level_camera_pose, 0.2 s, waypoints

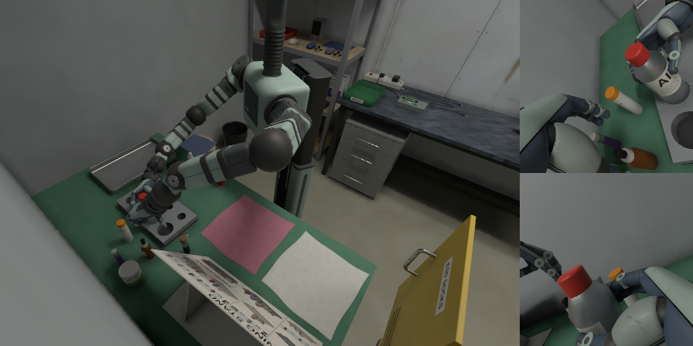R -359 700 559, 58 14 -80, -81 0 -59, 40, tips 13 14 104, 20 67 105, 5 67 105, -9 36 47. L -305 651 455, 0 100 0, 99 0 -15, 77, tips 12 5 105, 20 -84 105, 5 -84 106, -8 -34 56. Base. Camera 801, 3 68 73, 100 -4 0
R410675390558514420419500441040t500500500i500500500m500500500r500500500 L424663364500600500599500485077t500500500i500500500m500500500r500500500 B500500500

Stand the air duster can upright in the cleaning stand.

R410676390558514420419500441026t502531490i499484497m500484496 L424663364500600500599500485076
